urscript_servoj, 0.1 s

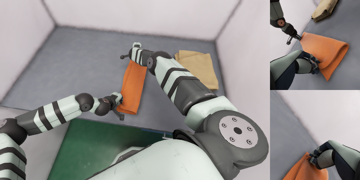R joints 80 9 23 32 27 16 -3, 729 -334 846, 32 -20 -93, 80 -47 37, 0, tips 11 31 103, 18 40 105, 4 41 105, -11 38 102. L joints 69 16 83 103 43 43 -71, 412 -76 848, 1 0 -100, -70 72 -1, 0, tips 13 -48 101, 20 -52 105, 4 -31 99, -10 -40 102. Torso joints 794. Base. Head -26 60. Camera 115 -30 1510, 44 -22 -87, -44 -90 0
servoj([1.3927, 0.1513, 0.4093, 0.5574, 0.4675, 0.2788, -0.0570]) # right
rq_move(255) # right
set_thumb([0.011, 0.031, 0.103]) # right
set_index([0.018, 0.040, 0.105]) # right
set_middle([0.004, 0.041, 0.105]) # right
set_ring([-0.011, 0.038, 0.102]) # right
servoj([1.1987, 0.2813, 1.4439, 1.7978, 0.7501, 0.7478, -1.2430]) # left
rq_move(255) # left
set_thumb([0.013, -0.048, 0.101]) # left
set_index([0.020, -0.052, 0.105]) # left
set_middle([0.004, -0.031, 0.099]) # left
set_ring([-0.010, -0.040, 0.102]) # left
set_torso([0.794])
set_base([0.000, 0.000, 0.0000])
set_head([-0.4511, 1.0510])

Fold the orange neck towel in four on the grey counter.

servoj([1.4009, 0.1515, 0.4099, 0.5662, 0.4711, 0.2801, -0.0559]) # right
set_thumb([0.019, 0.069, 0.080]) # right
set_index([0.014, 0.016, 0.089]) # right
set_middle([0.004, 0.029, 0.098]) # right
servoj([1.2056, 0.2863, 1.4490, 1.8079, 0.7631, 0.7458, -1.2319]) # left
set_thumb([0.019, -0.076, 0.078]) # left
set_index([0.016, -0.028, 0.094]) # left
set_middle([0.005, -0.028, 0.097]) # left
set_ring([-0.010, -0.041, 0.102]) # left
set_base([0.000, 0.000, 0.0002])
